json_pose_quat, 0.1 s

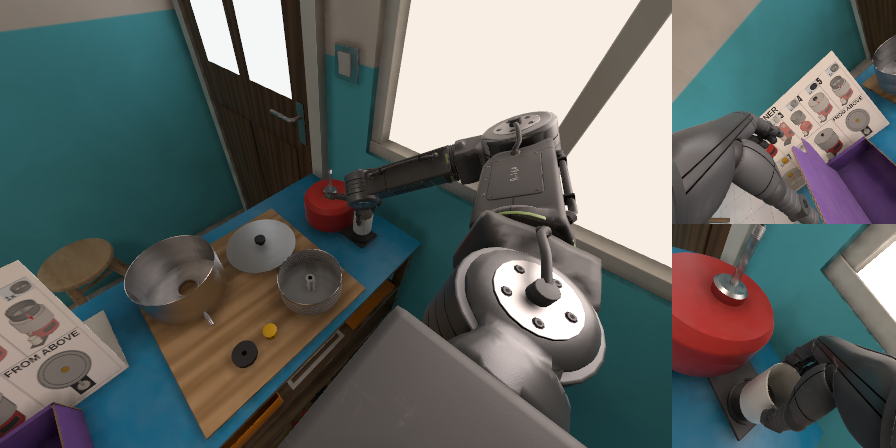R 427 -515 105, -1 1 -100, 38 -92 -1, 51, tips 12 10 104, 17 76 107, 4 72 105, -10 72 102, -24 87 86. L 452 345 364, 0 0 -100, -100 0 0, 81, tips 13 10 103, 18 -89 104, 3 -90 105, -11 -90 102, -24 -88 86. Base. Head -47 47. Camera 108 -59 662, 46 -50 -73, -73 -68 0
{"right": {"position": [0.427, -0.515, 0.105], "rotation": [0.004, -0.981, -0.194, 0.002], "gripper": 0.051, "thumb": [0.012, 0.010, 0.104], "index": [0.017, 0.076, 0.107], "middle": [0.004, 0.072, 0.105], "ring": [-0.010, 0.072, 0.102], "little": [-0.024, 0.087, 0.086]}, "left": {"position": [0.452, 0.345, 0.364], "rotation": [0.001, 0.707, -0.707, -0.001], "gripper": 0.081, "thumb": [0.013, 0.010, 0.103], "index": [0.018, -0.089, 0.104], "middle": [0.003, -0.090, 0.105], "ring": [-0.011, -0.090, 0.102], "little": [-0.024, -0.088, 0.086]}, "base": [0.000, 0.000, 0.000], "head": [-0.821, 0.820]}

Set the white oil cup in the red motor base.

{"right": {"position": [0.432, -0.524, 0.084], "rotation": [0.001, -0.983, -0.181, 0.001], "gripper": 0.036, "thumb": [0.011, 0.021, 0.104], "middle": [0.004, 0.062, 0.104]}, "left": {"position": [0.451, 0.346, 0.364]}}
